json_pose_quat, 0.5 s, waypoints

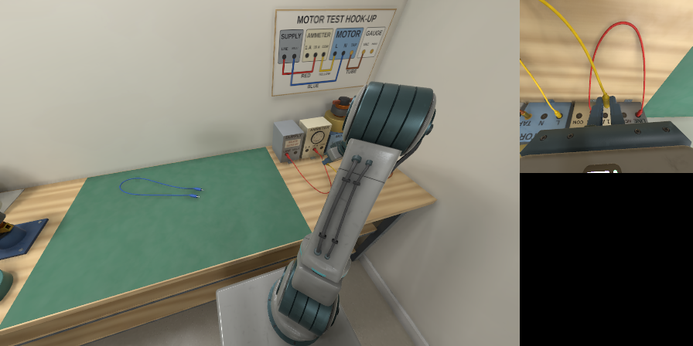R 488 -336 102, 49 7 -87, -14 99 0, 11. Base. Camera 2 126 609, 69 -21 -69, -29 -96 0
{"arm": {"position": [0.488, -0.336, 0.102], "rotation": [0.257, -0.066, 0.964, 0.018], "gripper": 0.011}, "base": [0.000, 0.000, 0.000]}

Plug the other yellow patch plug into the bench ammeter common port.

{"arm": {"position": [0.574, -0.415, 0.080], "rotation": [0.259, 0.003, 0.966, -0.002], "gripper": 0.000}}
